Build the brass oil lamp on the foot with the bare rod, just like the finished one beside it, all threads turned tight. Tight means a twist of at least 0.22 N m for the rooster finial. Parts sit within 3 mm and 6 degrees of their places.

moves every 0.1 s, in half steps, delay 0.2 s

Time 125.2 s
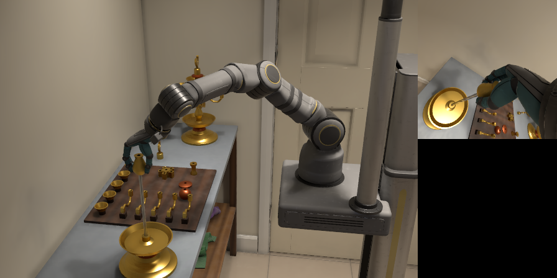C525 R453644512499600499410500543027t512519604i520558605m505559605e533603561

R500498504
R501498502
hold
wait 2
R501500502
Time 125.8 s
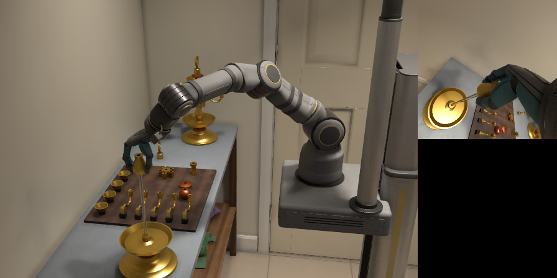C525 R453644512499600499410500543027t512519604i520558605m505559605e533603561

R501502502
R501504502
R502506504
R500506504t501515497
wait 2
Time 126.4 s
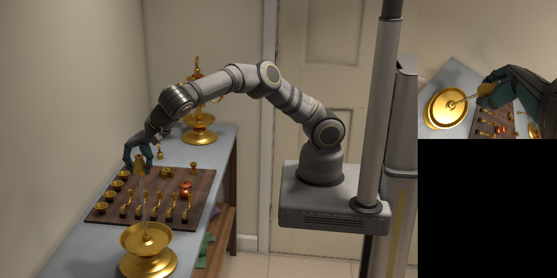C525 R453645512499600499410500543027t512519604i520558605m505559605e533603561

R501498502
hold
hold
hold
hold
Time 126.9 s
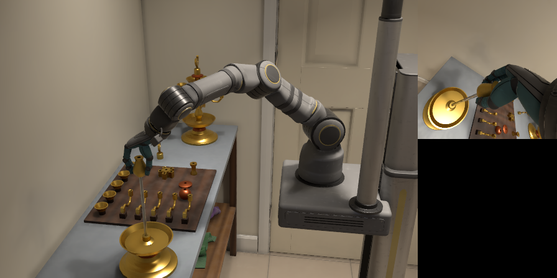C525 R453645512499600499410500543027t512519604i520558605m505559605e533603561

R502506504489500505500
R501512506476500511500
R502520510464500517500t502514497i499493498m500492498
R505524511458500519500
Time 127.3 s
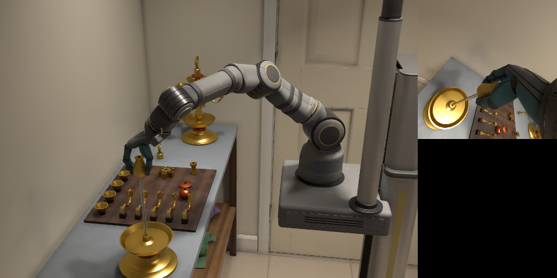C525 R453645512499600498410500543027t512518604i520557605m505559605e533603561

R505528511456500520500i499494498
R506534508456500520500
R504544509460500518500e525478541
R504560509467500515500
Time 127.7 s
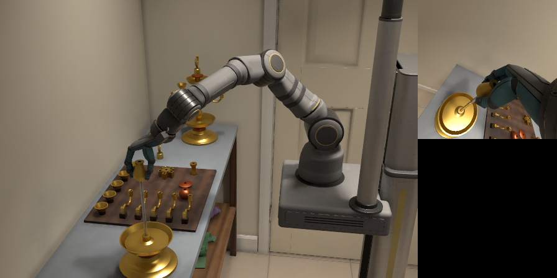C525 R453649513488596476410500543027t513518605i520558605m505559605e539596572

R503582507
R502606505488500503500
R502622504t499513497i499493498m501495498
R501630502
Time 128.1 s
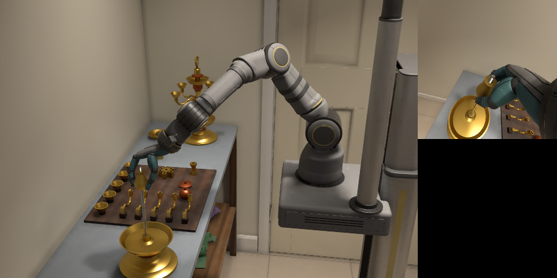C525 R454659513481590461410500543026t513519604i520558605m505557605e540595575

R501628502e455542483
R501620502e455544483
R502600504e461542487
R502576504
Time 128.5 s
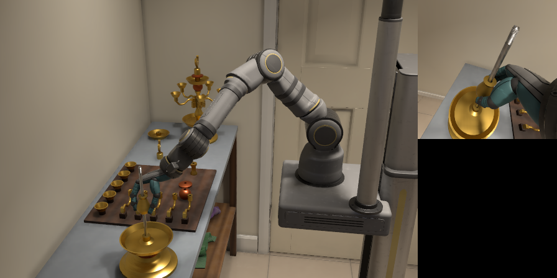C525 R454679513481589459410501543026t513519604i520558605m506558605e534601573

R502546504
R501524502t500509498i499494499m500496499
Rt500503500i500498500m500498500
Rt500499500i500501500m500501500
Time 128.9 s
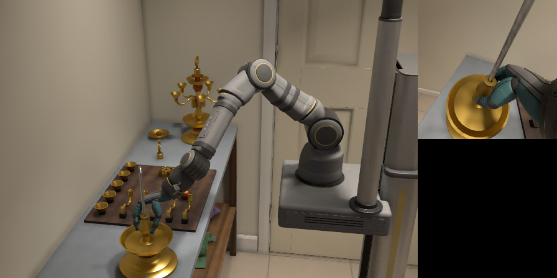C525 R454691513482589459410501543026t513520604i520559605m506558605e530605571

Rt500498500
Rt500498500i500501500m500502500
Rt500498500i500502500m500502500
Rt500495500i500506500m500506500
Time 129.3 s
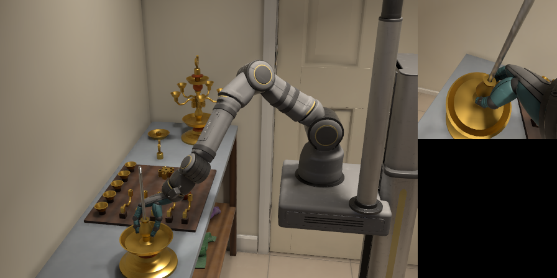C525 R454691513481589459410501543030t513518605i520560605m506560605e530605571

Rt500493500i500508500m500508500
Ri500505500
hold
hold
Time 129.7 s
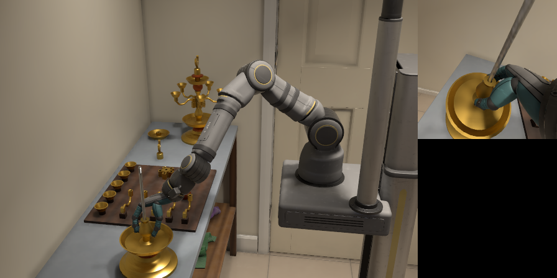C525 R454691513481589459410500543040t513513605i520566605m506566605e530605571

hold
Ri500501500
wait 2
R508488518
R516476535502500499500
R520458548511500495500
R521446550520500491500
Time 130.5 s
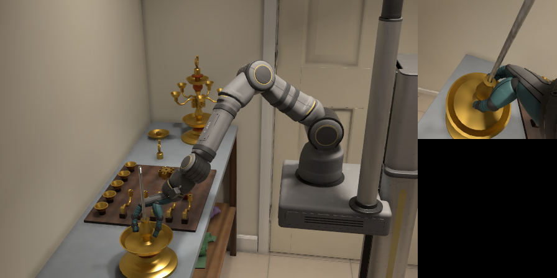C525 R454691513481589459410500543046t513510605i520569605m506569605e530605571

R520436548533502485500
R521434552540504482500t500497500i500503500m499503500
R522444567539512480500t500492500i500508500m499508500
R522462587533520481500t500489500i500511500m500511500
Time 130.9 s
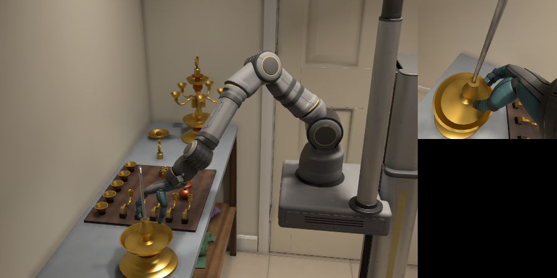C525 R457683522485594470410500543046t513510605i520569605m506569605e537597574

R519486610523534483500t500491500
R518508626515544489500e514488522
R512522637507550492500
R505530643506552495500
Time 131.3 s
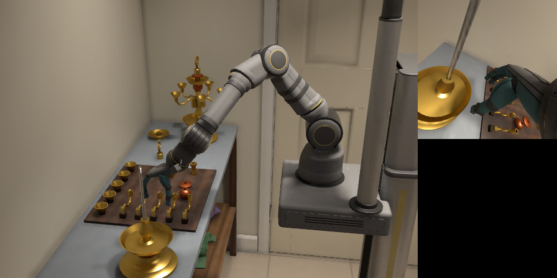C525 R461677535492599487415500553068t513499605i521580605m506580605e541594576

R499532643505552496500
R492534642505554496500
R483536642505554496500
R475538643505554496500
